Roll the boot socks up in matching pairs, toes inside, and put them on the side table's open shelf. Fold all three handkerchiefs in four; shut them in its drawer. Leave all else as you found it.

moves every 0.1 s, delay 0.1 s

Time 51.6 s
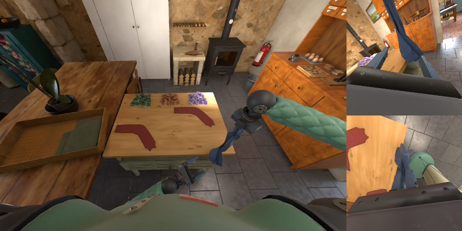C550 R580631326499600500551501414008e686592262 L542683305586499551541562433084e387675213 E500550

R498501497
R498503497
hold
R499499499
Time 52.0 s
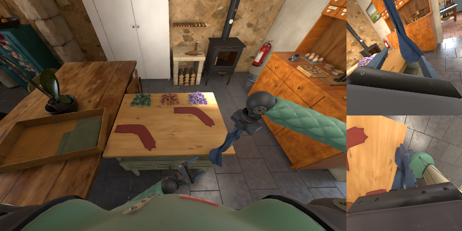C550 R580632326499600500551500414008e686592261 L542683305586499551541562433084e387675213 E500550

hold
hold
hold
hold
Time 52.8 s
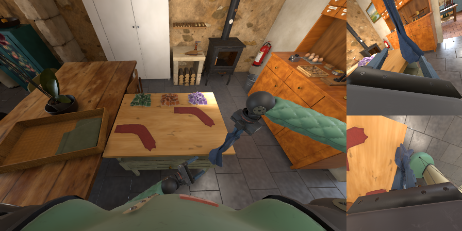C550 R580632326499600500551501414008e686592261 L542683305586499551541562433084e387675213 E500550

hold
hold
R499501498
R499505498
R500511497
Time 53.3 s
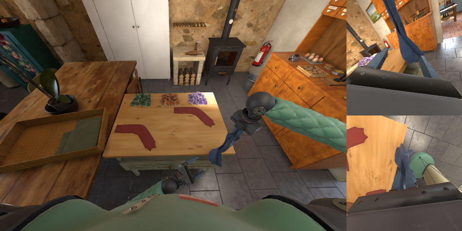C550 R580633326499600500551501414008e686592261 L542683305586499551541562433084e387675213 E500550

R501516496
R501521494
R499524493
R497525492
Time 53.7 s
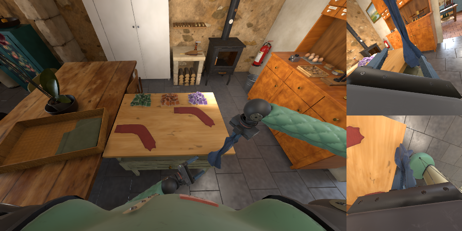C550 R581643324499600500551500414008e687593258 L542683305586499551541562433084e386675213 E500550

R495524492
R493524491
R492525490
R491524490
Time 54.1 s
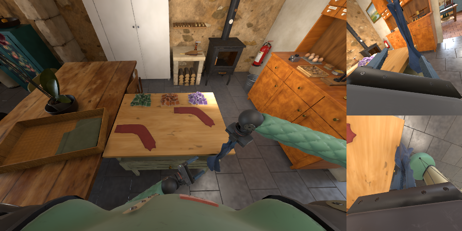C550 R578654321499600500551501414008e685598256 L542683306586499551541562433084e387675213 E500550

R489523489
R487521490
R485519491
R482518492
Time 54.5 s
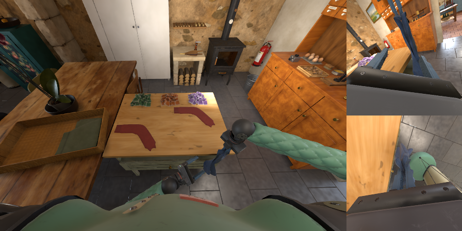C550 R574663317499600500551500414008e683604255 L542683306586499551541562433084e387675213 E500550

R480518492
R479517493
R479516493
R481514494
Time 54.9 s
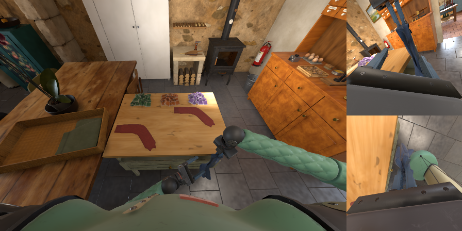C550 R565672314499600500551501414008e676618257 L542683306586499551541562433084e387675213 E500550

R484511495
R487508496
R492504497
R496501498
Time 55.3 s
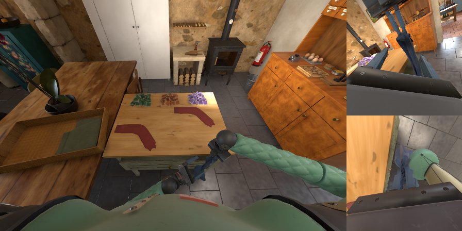C550 R560676313499600500551500414008e673623257 L542683306586499551541562433084e387675213 E500550

hold
hold
hold
hold
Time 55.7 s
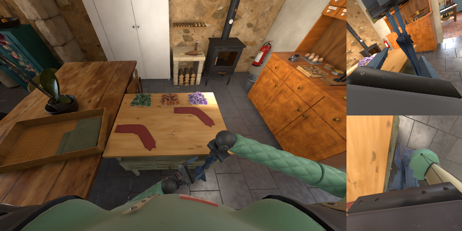C550 R560677313499600500551501414008e672624257 L542683306586499551541562433084e387675213 E500550

hold
hold
hold
hold
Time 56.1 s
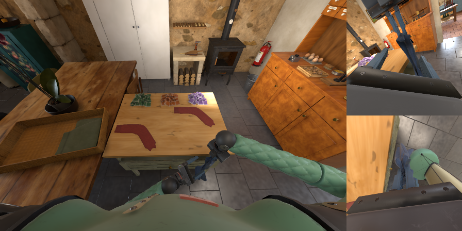C550 R560676313499600500551501414008e672624257 L542683306586499551541562433084e387675213 E500550

hold
R497499498
R495499497e498501505
R492499495
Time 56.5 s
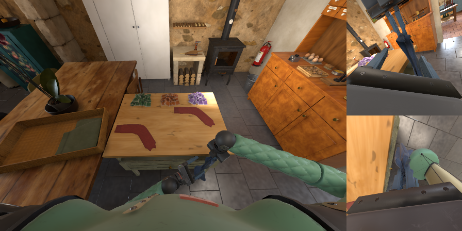C550 R559677312499600500551501414008e672624258 L542683306586499551541562433084e387675213 E500550

R488498494
R485498492
R482499491
R482499490
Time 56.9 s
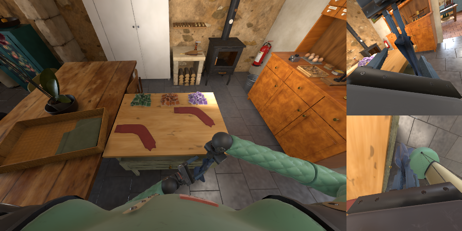C550 R553676310499600500551501414008e668630260 L542682306586499551541562433084e387675213 E500550

R482499490
R482499491
R481499490
R481498489
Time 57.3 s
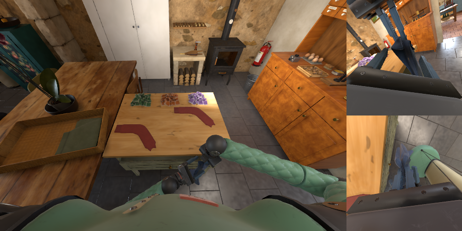C550 R546676306499600500551501414008e662637261 L542682306586499551541562433084e387675213 E500550

R482498490
R482499491
R482499490
R484499491
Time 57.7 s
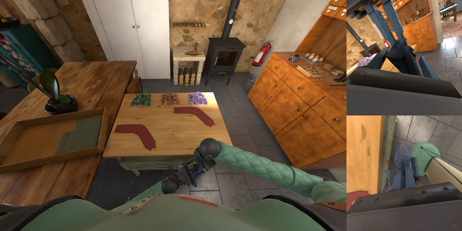C550 R539676302499600500551501414008e657642263 L542682306586499551541562433084e387675213 E500550

R487499493e489508506
R490499495
R494499497
R497499498499500500500
